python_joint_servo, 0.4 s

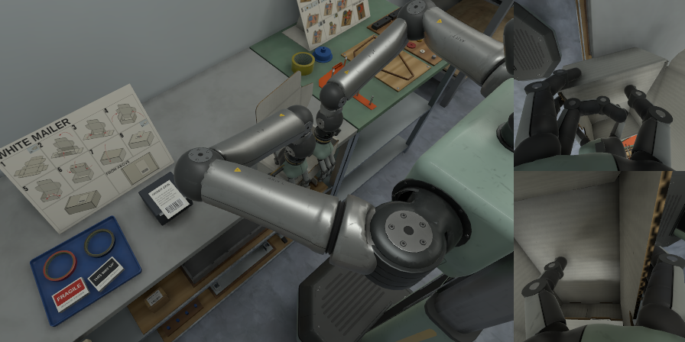R joints 91 17 -119 105 -58 -11 -10, 449 -45 14, 7 7 -99, -99 -9 -8, 101, tips 0 -61 145, 23 58 147, 0 59 146, -23 58 147. L joints 88 30 -106 121 -70 -23 -8, 448 80 79, 24 -10 -97, 96 -10 25, 10, tips 0 49 146, 23 -35 147, 0 21 97, -23 -59 146. Torso joints 773. Base. Camera 59 516 961, 43 -35 -83, -65 -76 -2
right.servo_j([1.581, 0.305, -2.076, 1.838, -1.005, -0.184, -0.169])
right.gripper.move(0.101)
right.move_thumb(0.000, -0.061, 0.145)
right.move_index(0.023, 0.058, 0.147)
right.move_middle(0.000, 0.059, 0.146)
right.move_ring(-0.023, 0.058, 0.147)
left.servo_j([1.542, 0.523, -1.845, 2.105, -1.225, -0.406, -0.146])
left.gripper.move(0.010)
left.move_thumb(0.000, 0.049, 0.146)
left.move_index(0.023, -0.035, 0.147)
left.move_middle(0.000, 0.021, 0.097)
left.move_ring(-0.023, -0.059, 0.146)
torso.move(0.773)
base.move(0.000, 0.000, 0.000)

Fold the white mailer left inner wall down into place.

right.servo_j([1.547, 0.284, -2.086, 1.740, -1.007, -0.065, -0.230])
right.gripper.move(0.086)
right.move_thumb(0.000, -0.044, 0.148)
right.move_index(0.023, 0.057, 0.147)
right.move_middle(0.000, 0.058, 0.146)
left.servo_j([1.614, 0.417, -1.934, 1.788, -1.212, 0.084, -0.297])
left.gripper.move(0.033)
left.move_thumb(0.000, 0.073, 0.141)
left.move_index(0.023, -0.033, 0.146)
left.move_ring(-0.023, -0.050, 0.148)
torso.move(0.772)
